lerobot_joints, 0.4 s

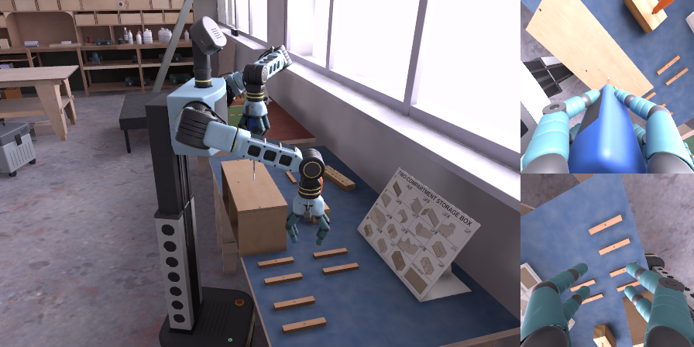R joints -39 114 22 88 -71 71 8, 468 -479 1115, 0 0 -100, -100 2 0, 50, tips 19 -34 131, 19 33 131, -19 33 131, -19 -33 131. L joints 120 2 -86 106 -58 86 80, 260 -89 1264, -4 0 -100, 92 -40 -3, 17, tips 19 16 129, 19 -17 130, -19 -17 130, -19 17 130. Torso joints 861. Base. Camera 462 -1378 1735, -12 89 -43, 99 14 -1
{"right_j1.pos": -39.2, "right_j2.pos": 113.6, "right_j3.pos": 22.0, "right_j4.pos": 88.0, "right_j5.pos": -70.6, "right_j6.pos": 71.5, "right_j7.pos": 8.3, "right_grip.pos": 45, "right_thumb_x.pos": 18.5, "right_thumb_y.pos": -33.5, "right_thumb_z.pos": 131.2, "right_index_x.pos": 18.6, "right_index_y.pos": 33.1, "right_index_z.pos": 131.1, "right_middle_x.pos": -18.6, "right_middle_y.pos": 33.2, "right_middle_z.pos": 131.2, "right_ring_x.pos": -18.6, "right_ring_y.pos": -33.5, "right_ring_z.pos": 131.3, "left_j1.pos": 120.2, "left_j2.pos": 2.3, "left_j3.pos": -85.9, "left_j4.pos": 105.7, "left_j5.pos": -57.9, "left_j6.pos": 86.0, "left_j7.pos": 79.8, "left_grip.pos": 15, "left_thumb_x.pos": 19.0, "left_thumb_y.pos": 16.4, "left_thumb_z.pos": 129.5, "left_index_x.pos": 18.6, "left_index_y.pos": -16.9, "left_index_z.pos": 129.7, "left_middle_x.pos": -18.6, "left_middle_y.pos": -17.0, "left_middle_z.pos": 129.8, "left_ring_x.pos": -18.6, "left_ring_y.pos": 16.9, "left_ring_z.pos": 129.8, "t1.pos": 860.7, "forward.pos": 0.0, "left.pos": 0.0, "turn_left.pos": 0.0}

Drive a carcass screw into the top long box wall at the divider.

{"right_j1.pos": -42.8, "right_j2.pos": 115.4, "right_j3.pos": 23.4, "right_j4.pos": 84.6, "right_j5.pos": -68.5, "right_j6.pos": 70.6, "right_j7.pos": 6.3, "right_grip.pos": 46, "right_thumb_x.pos": 18.5, "right_thumb_y.pos": -33.2, "right_thumb_z.pos": 130.7, "right_index_x.pos": 18.6, "right_index_y.pos": 33.1, "right_index_z.pos": 131.2, "right_middle_x.pos": -18.6, "right_middle_y.pos": 33.5, "right_middle_z.pos": 131.6, "right_ring_x.pos": -18.6, "right_ring_y.pos": -34.3, "right_ring_z.pos": 131.5, "left_j1.pos": 119.6, "left_j2.pos": 1.3, "left_j3.pos": -86.6, "left_j4.pos": 103.0, "left_j5.pos": -58.2, "left_j6.pos": 86.5, "left_j7.pos": 78.0, "left_grip.pos": 2, "left_thumb_x.pos": 17.1, "left_thumb_y.pos": -21.7, "left_thumb_z.pos": 104.4, "left_index_x.pos": 20.6, "left_index_y.pos": 34.0, "left_index_z.pos": 72.8, "left_middle_x.pos": -16.6, "left_middle_y.pos": 33.9, "left_middle_z.pos": 72.9, "left_ring_x.pos": -16.6, "left_ring_y.pos": -34.1, "left_ring_z.pos": 72.8, "t1.pos": 860.8, "forward.pos": -68.4, "left.pos": 38.6, "turn_left.pos": 0.0}
